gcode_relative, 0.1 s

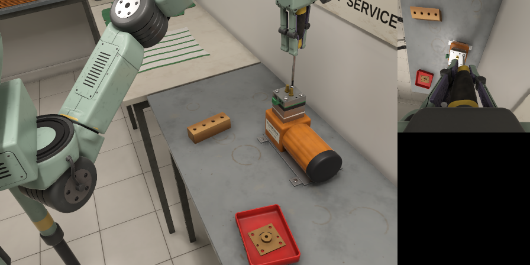R 799 90 275, 0 0 -100, 97 23 0, 24. Base. Camera 375 -552 665, 19 74 -64, 93 -34 -11

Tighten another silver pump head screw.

G91 G1 X-0.2 Y-0.2 Z-1.1 A0.1 B0.0 C0.5 S0.0
